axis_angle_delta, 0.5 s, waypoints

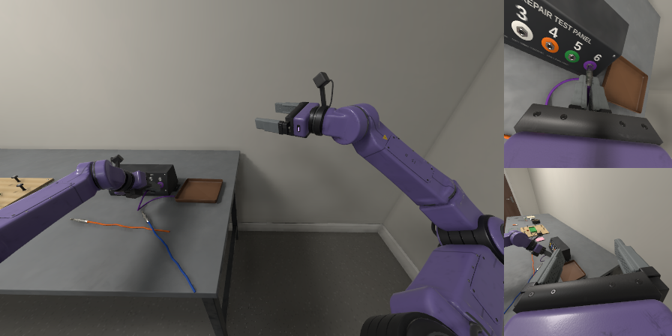R 532 -316 1150, 91 41 -7, 42 -88 21, 94. L 749 53 866, 49 -46 -74, -31 -89 34, 11. Base. Camera 129 -42 1280, 74 -40 -54, -47 -88 0

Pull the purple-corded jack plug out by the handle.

right position: 0.0 0.0 0.0
left position: -1.3 0.7 0.8; rotation: 0.04 -0.95 0.30 0.1; gripper: 0.0
base: 0.0 0.0 0.0
